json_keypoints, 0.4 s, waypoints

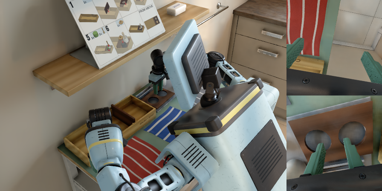R 582 -168 74, 1 0 -100, -8 100 0, 36. L 328 407 194, 0 0 -100, 0 100 0, 110. Base. Camera -299 819 1052, 57 -56 -61, -72 -69 -4
{"right": {"points": [581.2, -168.2, 193.8, 584.3, -195.4, 73.7, 579.6, -140.1, 73.9]}, "left": {"points": [328.2, 406.9, 313.7, 328.2, 471.9, 193.7, 328.2, 341.9, 193.7]}, "base": [0.0, 0.0, 0.000]}

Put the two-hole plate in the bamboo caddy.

{"right": {"points": [587.9, -168.5, 144.3, 591.1, -195.7, 24.2, 586.4, -140.3, 24.4]}, "left": {"points": [328.2, 406.8, 313.7, 328.2, 471.8, 193.7, 328.2, 341.8, 193.7]}}
